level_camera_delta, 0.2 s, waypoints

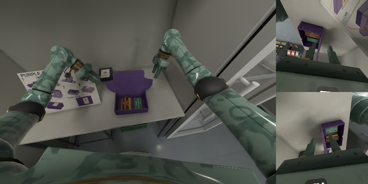R 110 396 463, -23 97 -6, 12 -3 -99, 44. L -261 421 432, 54 84 3, -9 3 100, 40. Base. Head 5 52. Camera 1494, 0 78 62, 100 0 0

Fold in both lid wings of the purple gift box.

R493530498500500500496 L517526500500500500498 B500500500 E501500
